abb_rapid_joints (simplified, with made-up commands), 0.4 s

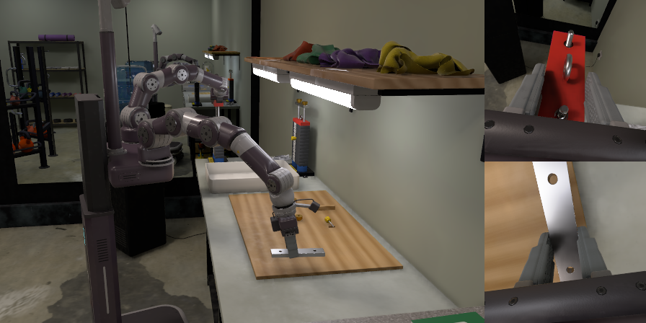R joints 65 69 13 40 11 51 130, 341 -711 72, 19 -7 -98, -36 -93 -1, 32. L joints 17 24 41 45 111 -52 93, 584 522 369, 24 85 -48, 96 -27 -1, 50. Torso joints 784. Base. Camera -276 -1707 662, 40 88 -26, 91 -41 0
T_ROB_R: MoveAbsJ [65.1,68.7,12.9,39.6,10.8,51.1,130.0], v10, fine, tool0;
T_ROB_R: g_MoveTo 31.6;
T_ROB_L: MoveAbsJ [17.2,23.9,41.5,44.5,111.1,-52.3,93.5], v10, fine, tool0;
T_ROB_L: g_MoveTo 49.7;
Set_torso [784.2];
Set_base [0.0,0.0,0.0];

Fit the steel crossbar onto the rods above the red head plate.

T_ROB_R: MoveAbsJ [65.2,68.5,13.1,39.8,11.1,50.9,129.7], v10, fine, tool0;
T_ROB_R: g_MoveTo 0.0;
T_ROB_L: MoveAbsJ [17.0,23.8,42.9,44.7,109.2,-52.1,95.8], v20, fine, tool0;
T_ROB_L: g_MoveTo 39.6;
Set_base [0.0,-0.2,0.0];
